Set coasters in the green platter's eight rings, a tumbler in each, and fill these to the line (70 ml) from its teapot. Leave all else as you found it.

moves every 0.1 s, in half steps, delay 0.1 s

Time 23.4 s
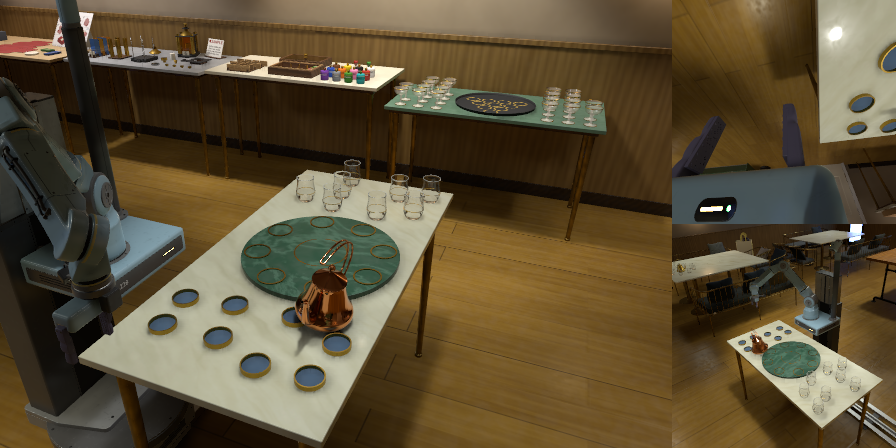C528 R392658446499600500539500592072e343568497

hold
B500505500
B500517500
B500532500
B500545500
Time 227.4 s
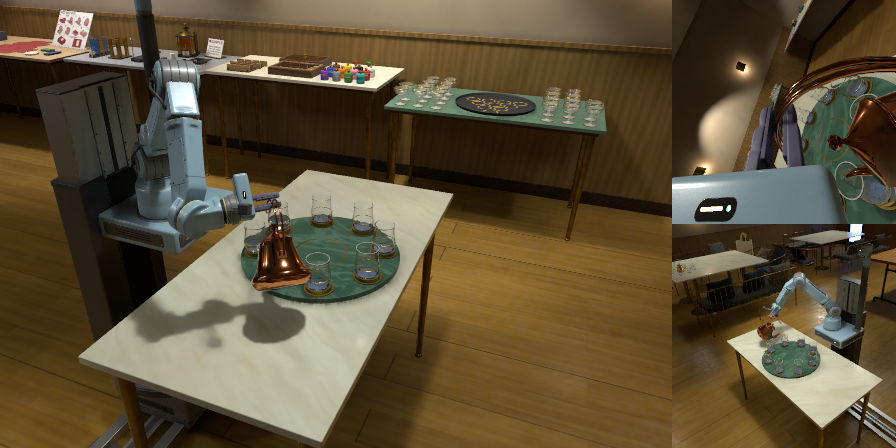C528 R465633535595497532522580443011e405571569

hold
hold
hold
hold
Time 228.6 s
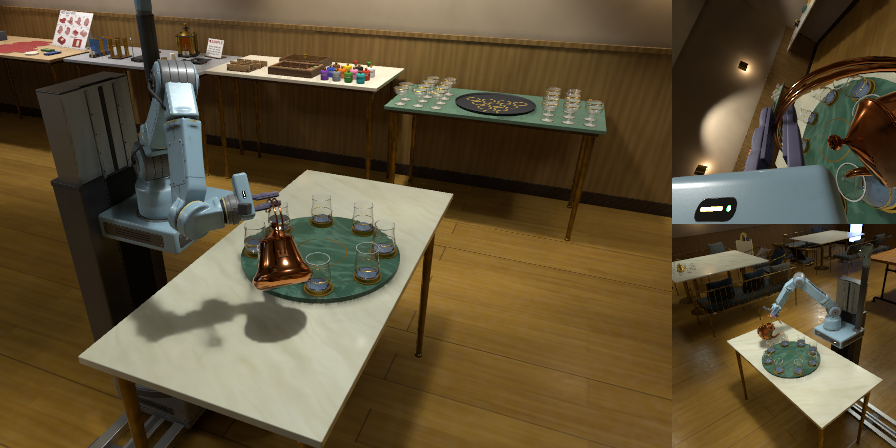C528 R465633536594496533524579444011e405571568

hold
hold
hold
hold
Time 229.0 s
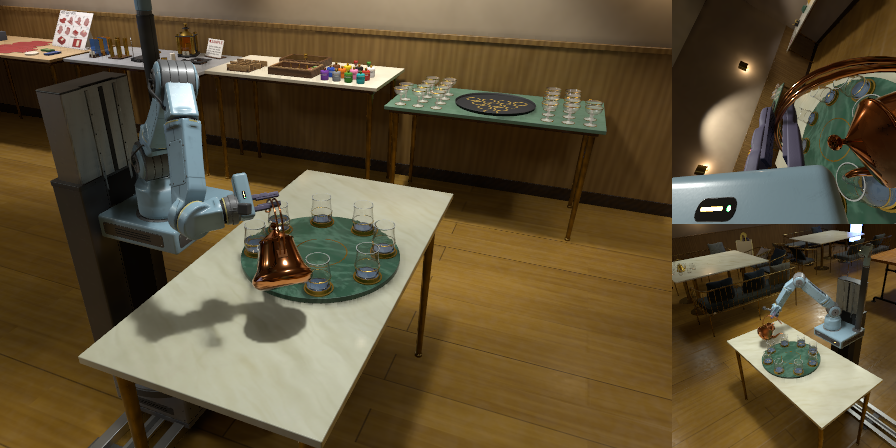C528 R465633536594496533523579444011e405571568

hold
hold
R498496502
hold
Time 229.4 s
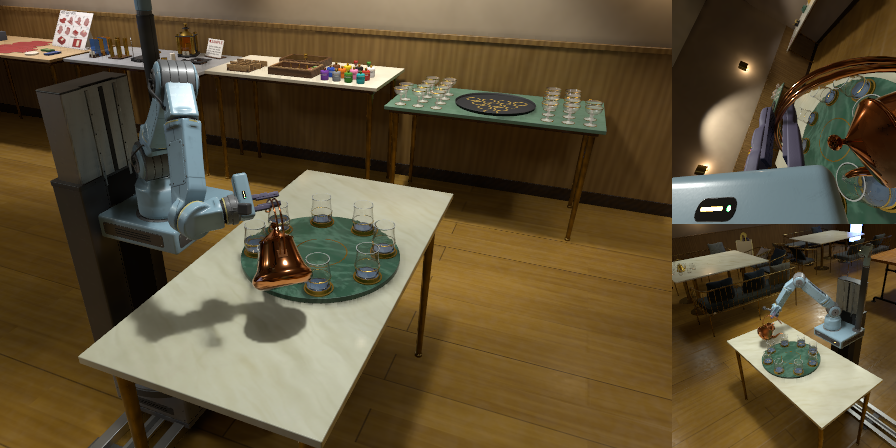C528 R465633536594496533523579444011e405571568

hold
hold
hold
hold
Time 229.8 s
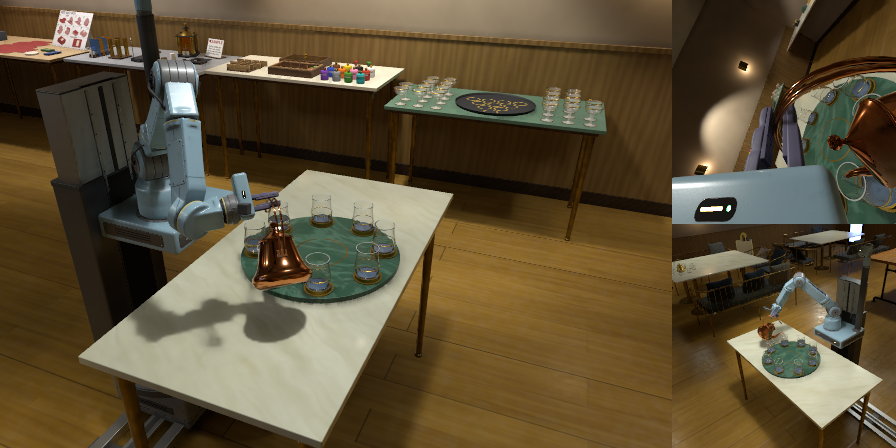C528 R465633536594496533523579444011e404571568

hold
hold
hold
hold
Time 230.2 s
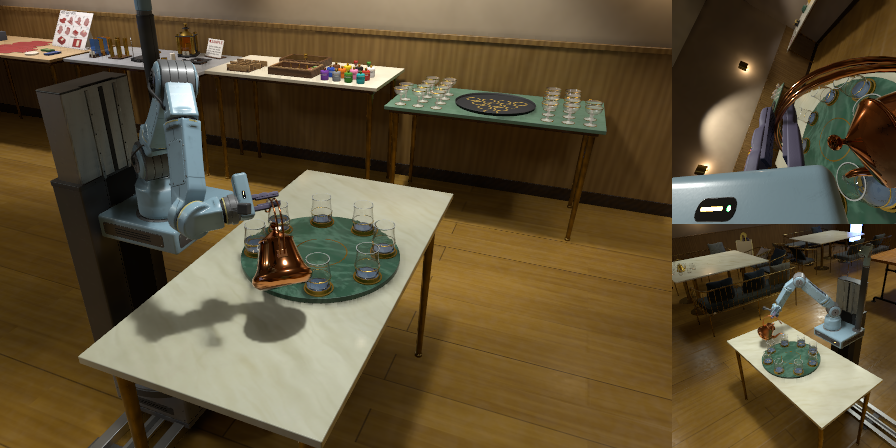C528 R465633536594496533523579444011e404571568

hold
hold
hold
hold
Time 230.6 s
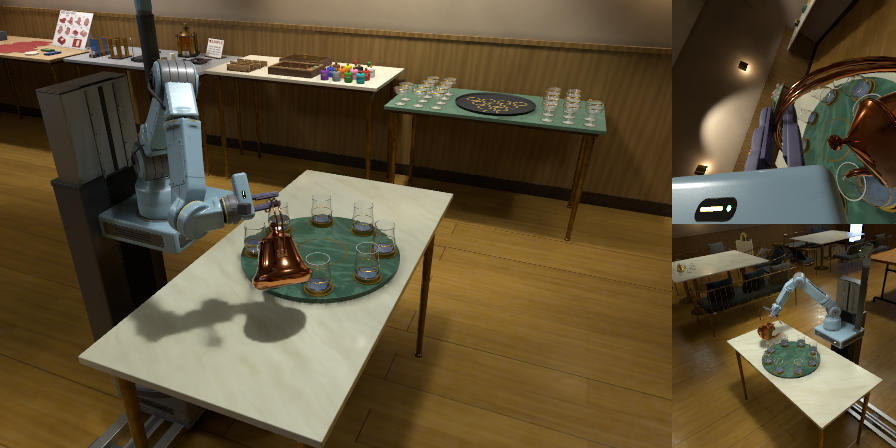C528 R465633536594496533523579444011e404571568

hold
R498496502
hold
hold
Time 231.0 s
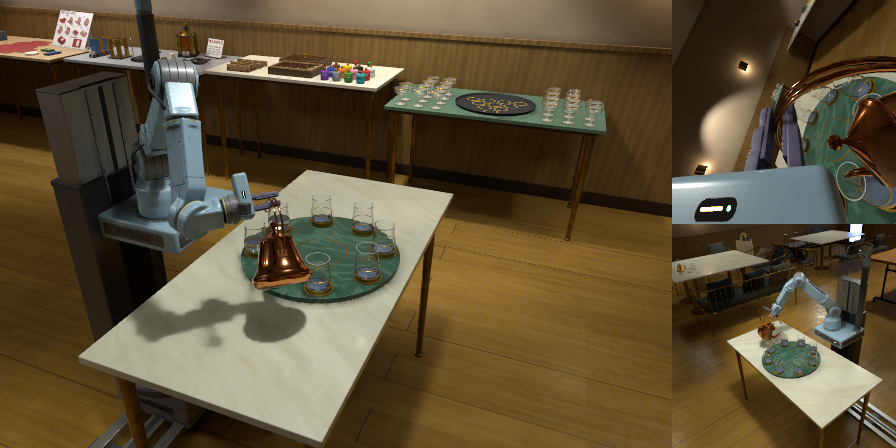C528 R465633536594496533523579444011e404571569

R502496498500500498500
R504502487510500501500
R507508479523500505500
R506506481529500508500
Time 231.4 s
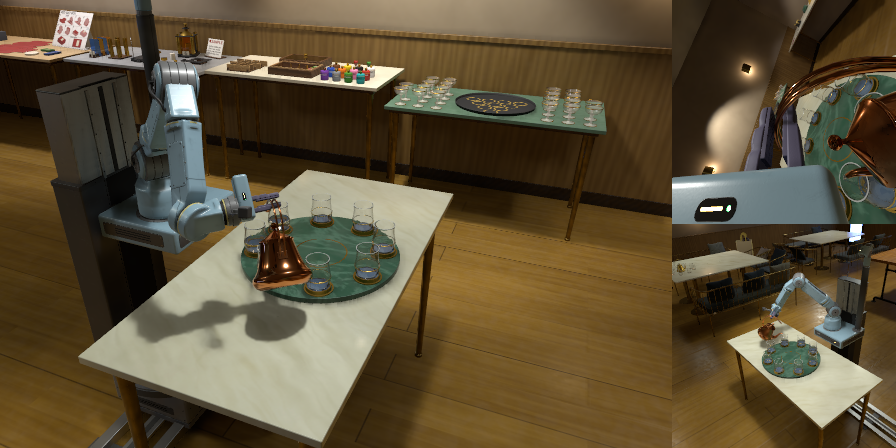C528 R466634534594495533522583450011e405572568

R503500490531500510500
R501500490533500510500
R504502487531500508500
R504504485523500505500
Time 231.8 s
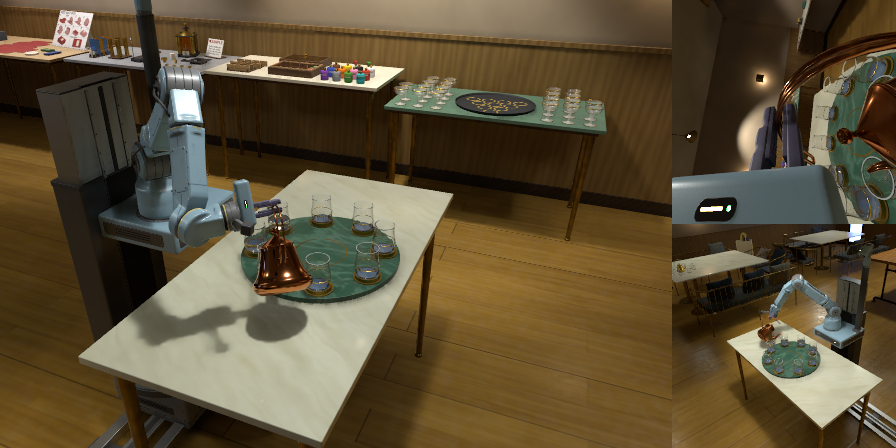C528 R466635531595494532515595473007e408575566

R504502487515500504500
R501500492
hold
R498496500498502498500
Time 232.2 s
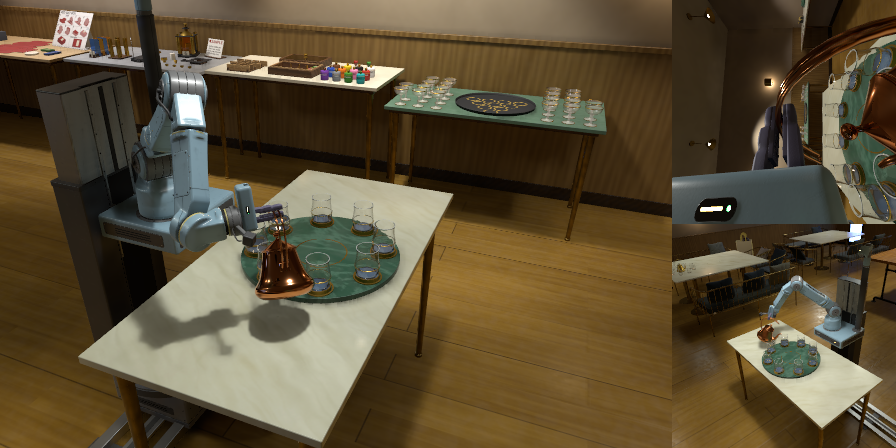C528 R467636529595494531512598484006e409577565

R500496500
hold
hold
hold
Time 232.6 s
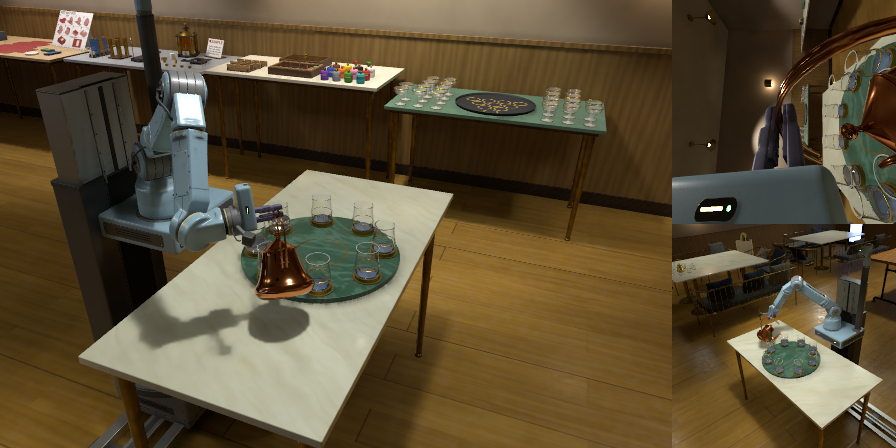C528 R467636529595493530512598484006e409577565

hold
hold
hold
hold
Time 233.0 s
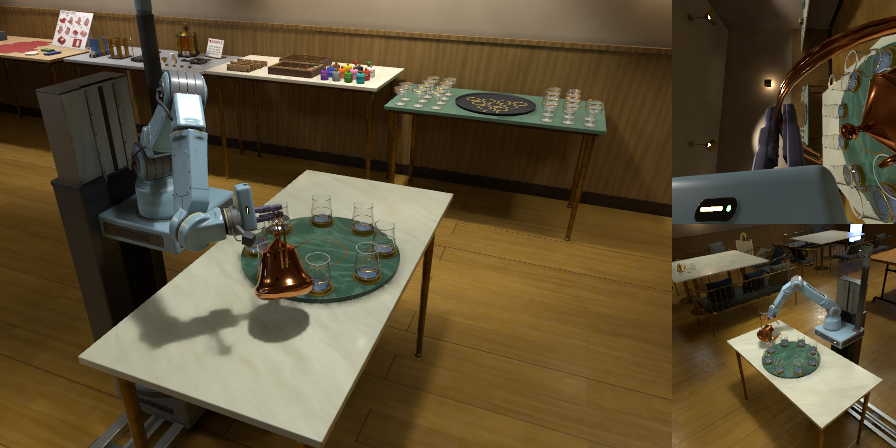C528 R467636529595494530512598484006e409577565

hold
hold
hold
hold
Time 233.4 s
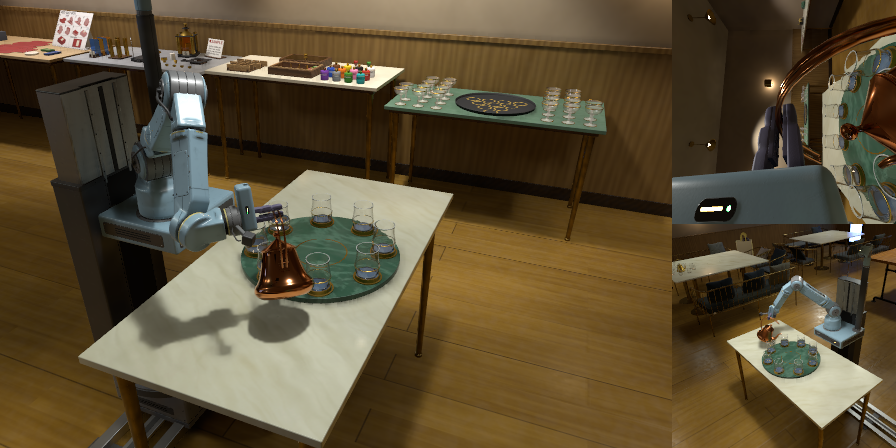C528 R467636529595494530512598484006e409577565

hold
hold
hold
hold
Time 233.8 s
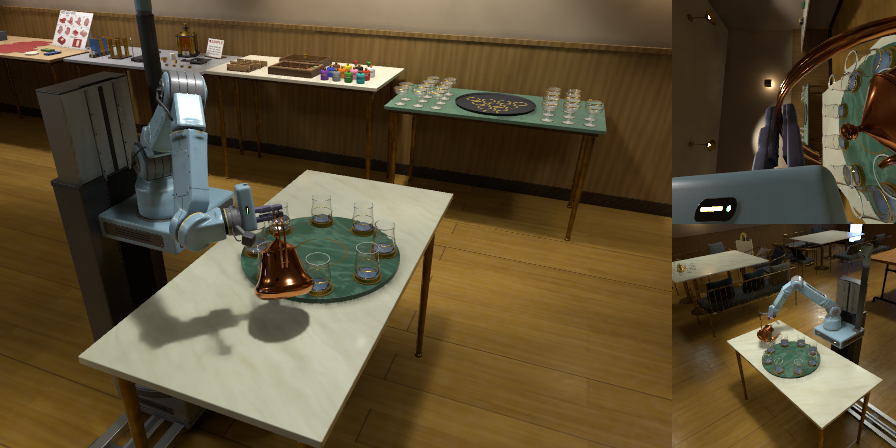C528 R467636529595494530512598484006e409577565

hold
hold
hold
hold
